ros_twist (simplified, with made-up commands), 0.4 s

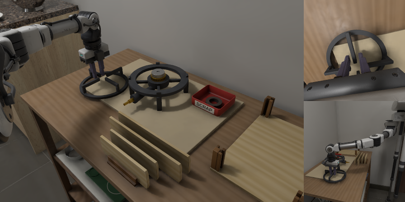R 722 464 815, -1 0 -100, 100 -2 -1, 25. Base. Camera 242 -353 1329, 56 59 -59, 70 -71 -5

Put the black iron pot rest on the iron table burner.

twist: {linear: {x: 0.000, y: 0.000, z: 0.016}, angular: {x: 0.00, y: 0.00, z: 0.00}}
gripper: {position: 0.000}
cmd_vel: {linear: {x: 0.000, y: 0.000}, angular: {z: 0.000}}
